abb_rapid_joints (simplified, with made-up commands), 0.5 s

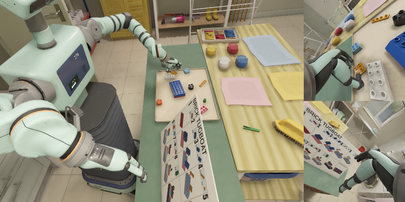R joints 17 129 -4 119 122 -55 49, 429 -361 352, -1 0 -100, 100 0 -1, 81, tips 13 -10 103, 18 89 104, 3 90 105. L joints 24 77 -45 114 50 -80 115, 435 414 20, 0 0 -100, -81 -59 0, 26, tips 13 -13 91, 13 -66 91, 5 -37 62. Torso joints 260. Base. Camera 570 -484 748, -23 64 -74, 97 22 -11
T_ROB_R: MoveAbsJ [16.7,129.0,-3.6,118.7,122.2,-54.5,49.3], v10, fine, tool0;
T_ROB_R: g_MoveTo 80.6;
T_ROB_R: Set_thumb [12.6,-10.3,103.3];
T_ROB_R: Set_index [17.8,89.0,104.3];
T_ROB_R: Set_middle [3.4,89.6,105.3];
T_ROB_L: MoveAbsJ [24.3,77.1,-45.0,113.6,50.1,-79.7,115.1], v10, fine, tool0;
T_ROB_L: g_MoveTo 26.5;
T_ROB_L: Set_thumb [13.0,-12.5,90.7];
T_ROB_L: Set_index [13.1,-66.4,91.5];
T_ROB_L: Set_middle [5.3,-36.7,62.0];
Set_torso [260.3];
Set_base [0.0,0.0,0.0];

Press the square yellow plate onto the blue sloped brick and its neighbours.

T_ROB_R: MoveAbsJ [16.5,129.0,-3.4,118.7,122.2,-54.5,49.4], v10, fine, tool0;
T_ROB_L: MoveAbsJ [23.6,75.3,-45.7,111.9,47.7,-78.4,114.7], v30, fine, tool0;
T_ROB_L: g_MoveTo 25.2;
T_ROB_L: Set_thumb [14.0,-13.2,90.6];
T_ROB_L: Set_index [13.4,-65.0,91.0];
T_ROB_L: Set_middle [4.6,-36.8,62.2];
Set_base [0.1,0.1,0.0];
